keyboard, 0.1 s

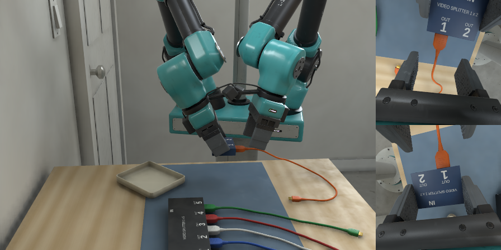R 70 382 906, 49 87 1, 2 0 -100, 70. L 155 368 899, -29 96 -1, -6 -1 100, 61. Camera 483, 0 35 94, 100 1 0

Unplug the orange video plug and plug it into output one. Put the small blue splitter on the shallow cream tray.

R> a17 f1 e5 x10 L> d7 r10 w2 z33
